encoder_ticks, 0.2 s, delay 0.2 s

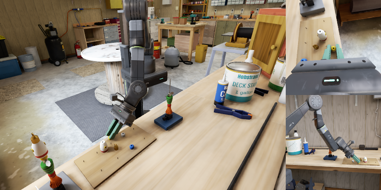R joints 40 63 87 -101 30 -44, 510 -508 32, 8 -71 -70, -99 -11 0, 17. Torso joints 422. Camera 1022 -670 495, -74 48 -48, 56 82 -4
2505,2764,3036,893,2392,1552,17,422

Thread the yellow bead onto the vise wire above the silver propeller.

2502,2743,3042,918,2391,1527,11,422
